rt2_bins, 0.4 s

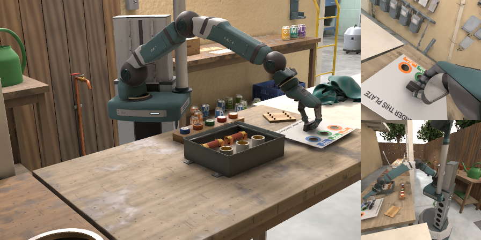R 318 690 38, -16 11 -98, 60 80 0, 8, tips 15 34 124, 21 56 125, 5 57 125. Base. Camera 1771 571 511, -93 -21 -30, -21 98 -3

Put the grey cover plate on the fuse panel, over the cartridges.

0 143 111 184 127 124 128 255 128 128 128 128 128 128 128 127 127 128 128 128
